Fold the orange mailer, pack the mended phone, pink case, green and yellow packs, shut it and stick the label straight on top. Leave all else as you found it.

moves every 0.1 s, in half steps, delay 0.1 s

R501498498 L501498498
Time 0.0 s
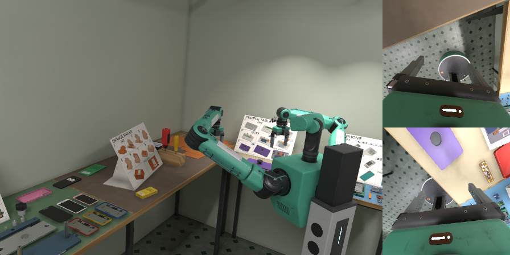C515 R652649744500600500587500550110e743609749 L541646706500600500587500550110e515604618

R501496498 L501496498
R501492498e497494501 L501492498e500494504
R501486498e497486501 L501486498e500486504
R503478499e499480502 L503478499e500480504
R503472497e499476502 L503472499e500474504
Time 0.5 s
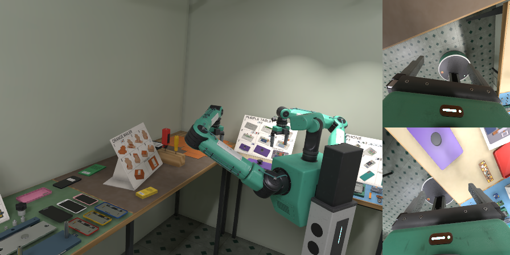C515 R652647744500600500587500550110e743606749 L541644706500600500587500550110e515602618

R501466498e497468501 L501466498e499468504
R501460498e497462503 L501460498e499462504
R501454498e497458501 L501456496e500458504
R501448498e497456501 L501448498e501456503
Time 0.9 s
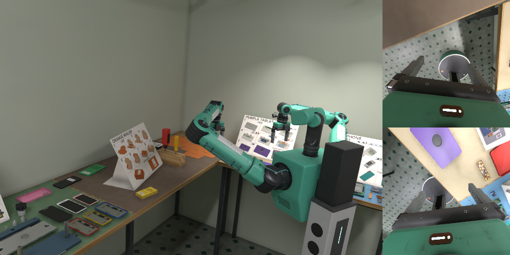C515 R652639744500600500587500550110e743598749 L541636706500600500587500550110e515593618

R501446498e496456500 L501444498e502456505
R501454496e497460501 L503454499e500458504
R501458498e497460501 L503458499e500460504
R501458498e497460501 L501458498e500460504
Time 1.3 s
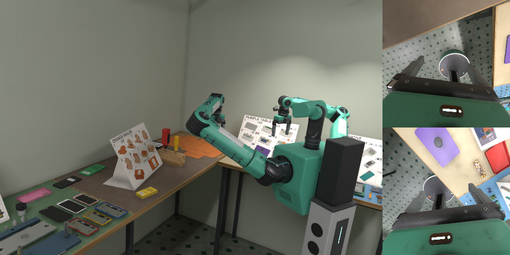C515 R652629744500600500587500550110e743589749 L541626706500600500587500550110e515584618

R501458498e497460501 L501458498e501460503
R503462497e499462502 L501460496e499462504
R503456499e497460501 L501456496e499460504
R501456498e497458501 L501456498e500458504
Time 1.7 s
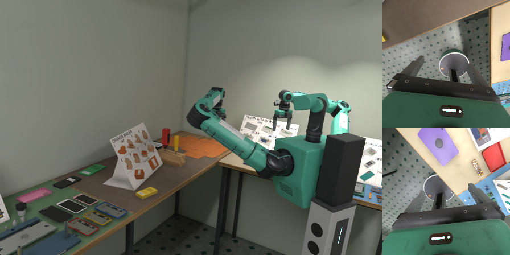C515 R652621744500600500587500550110e743582749 L541618706500600500587500550110e515577618

R501458498e497460501 L503458499e500460504
R501460498e497462501 L503458499e500462504
R501460498e497462503 L501460498e500462504
R501460496e497462503 L501460498e499460504
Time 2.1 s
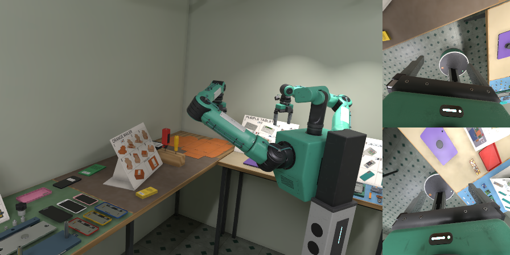C515 R652612744500600500587500550110e743573749 L541608706500600500587500550110e515568618

R501456496e497458501 L501456496e500458504
R503456499e497460501 L501456496e500460504
R503458499e497460501 L501458498e500460504
R501458498e497460501 L501458498e500460504
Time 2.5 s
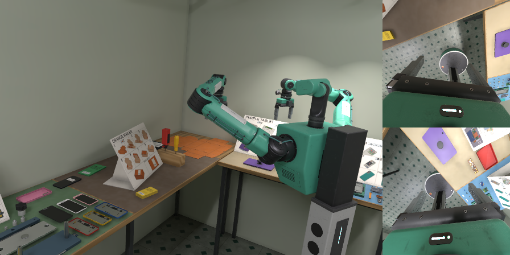C515 R652602744500600500587500550110e743564749 L541599706500600500587500550110e515559618

R501456498e497460503 L503456499e500460504
R501458498e497460503 L503458499e500460504
R501458496e497460501 L501458496e500460504
R501458496e497460501 L501458496e500460504
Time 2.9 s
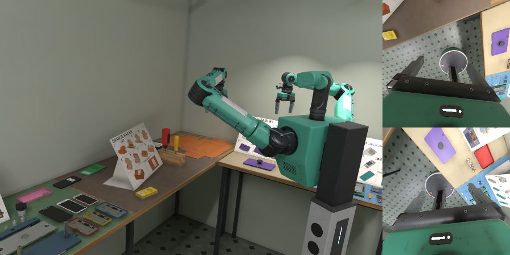C515 R652593744500600500587500550110e743555749 L541590706500600500587500550110e515550618

R501460498e497462501 L501458498e500460504
R503462499e497462503 L501460498e500462504
R503458499e497462501 L503458499e500462504
R501458498e497462501 L503460499e500462504
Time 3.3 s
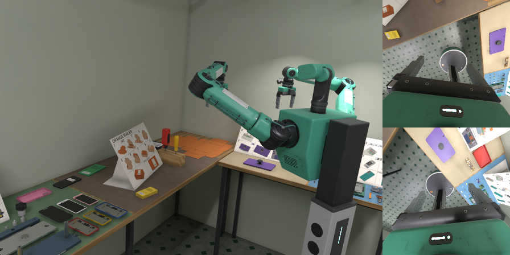C515 R652584744500600500587500550110e743544749 L541580706500600500587500550110e515539618

R501458496e497462503 L501458496e500462504
R501458496e497462503 L501458496e499462504
R501460498e497460501 L501460498e500460504
R501460498e497460501 L501460498e500460504
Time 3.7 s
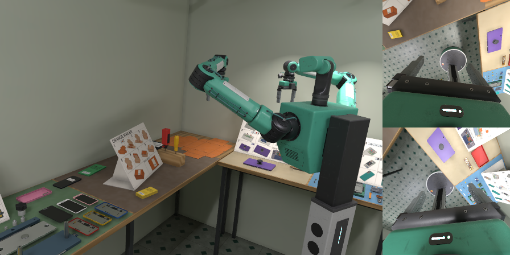C515 R652575744500600500587500550110e743535749 L541572706500600500587500550110e515530618

R501458498e497460501 L501458498e500460504
R503458497e497462503 L503458497e500462504
R503460497e497462503 L503458497e500462504
R501458498e497460501 L501456498e500460504
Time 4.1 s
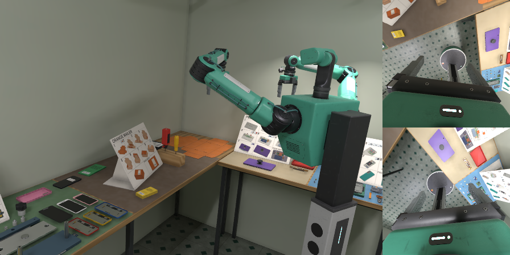C515 R652567744500600500587500550110e743528749 L541564706500600500587500550110e515523618

R501458498e497460503 L501460498e500462504
R501458496e497462503 L501460496e500460504
R501464496e497462503 L501462496e500462504
R501468498e499462504 L503466499e498464506
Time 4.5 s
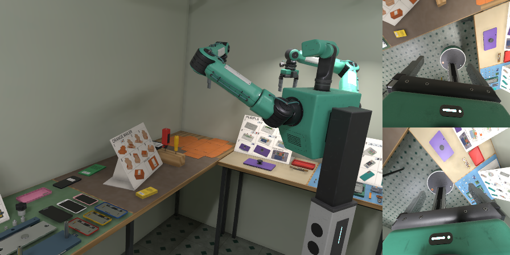C515 R652558744500600500587500550110e743519749 L541555706500600500587500550110e515514617

R503474499e499470504 L503474499e498470506
R503480499e497480501 L501482498e500480504
R501486498e497490501 L501488498e500490504
hold
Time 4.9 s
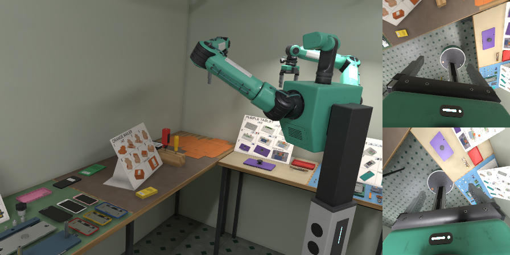C515 R652553744500600500587500550110e743512749 L541550706500600500587500550110e515507617

hold
hold
L501496496 B501501500
B506502499
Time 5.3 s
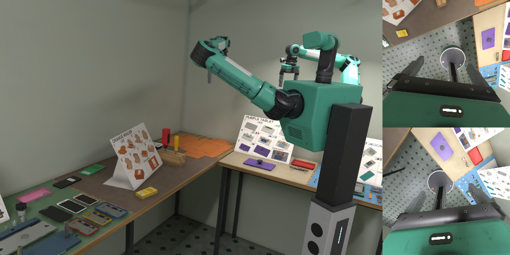C515 R652552744500600500587500550110e743512749 L541549706500600500587500550110e515507617

B512505498
B519508497
B525511496
B530513495
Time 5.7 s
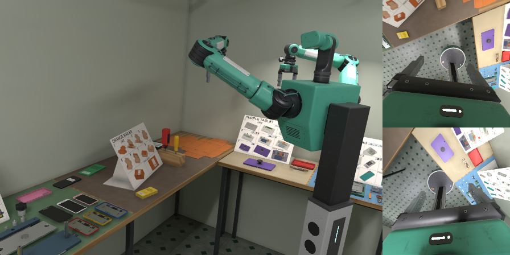C515 R649552747500600500587500549110e740512752 L538549709500600500587500549110e511507622

R499498497 B536515494
B541517493
B544519493
B548521492
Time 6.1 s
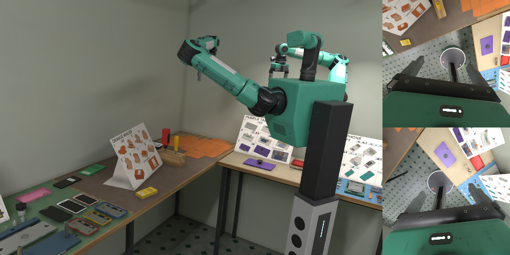C515 R638552758500600500588500547110e729512760 L526549722500600500588500548110e497507635

B551521492
B555522492
B556523491
B556524491
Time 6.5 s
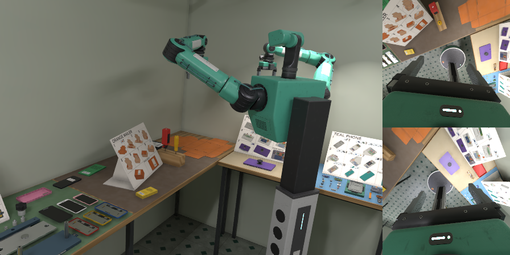C515 R619552776500600500589500545110e709512777 L507549743500600500589500546110e473507659

B557524491
B556524491
B553523491
B551522491
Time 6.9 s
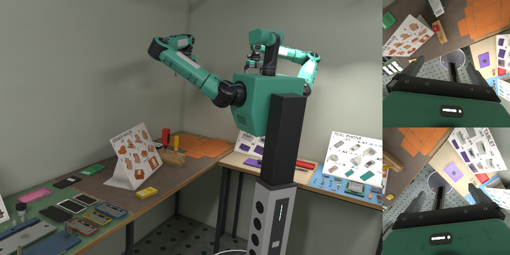C515 R602552793500600500591500542110e692512792 L488549763500600500590500543110e453507680

B550521492
B546519493
B542517493
B537516494
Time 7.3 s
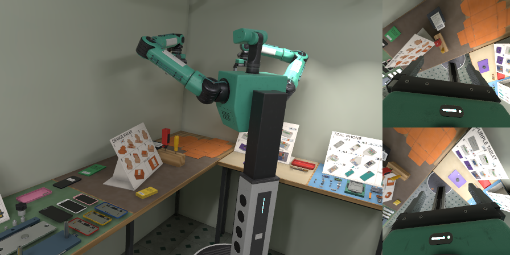C515 R590552807500600500591500541110e681512802 L475549779500600500591500541110e440507694

B532514495
B527511496
B521508497
B514506498
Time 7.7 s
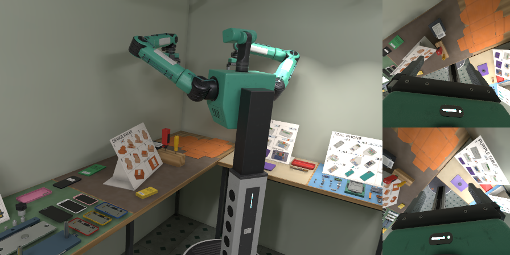C515 R579552818501600500592500539110e671512812 L464549793500600500592500539110e428507709

B507504498
hold
hold
hold
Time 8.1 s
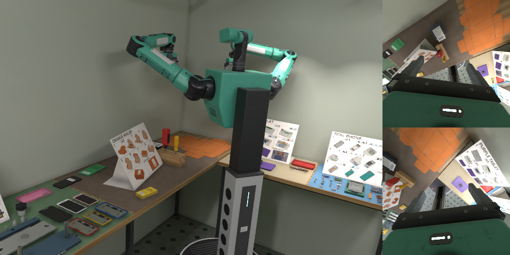C515 R578552820500600500592500539110e669512813 L463549795500600500592500539110e426507711

hold
hold
hold
hold
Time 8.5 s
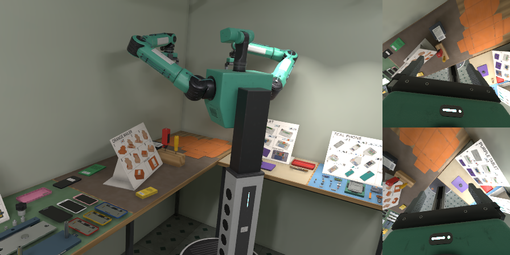C515 R578552820500600500592500539110e669512814 L463549796500600500592500539110e426507711

hold
R492546525502494501489 L533546493500494500489
R480594557504486501479 L560598493500486500479
R474616573504484501500e479550533 L572618498500484500500e498518532
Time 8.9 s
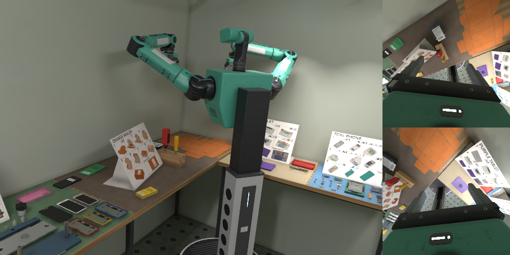C515 R577559824500600501591499542090e668517817 L468556794500600500591500542096e425510713

R474616573506484502489e478546530 L572614498500484500489e504514538
R476614568506484502500e476548529 L572612491500484500500e508518546
R475610563505484504489e474550528 L571610489501484498489e511522554
R475610563507484505500e469552529 L572612487501484498500e515526562
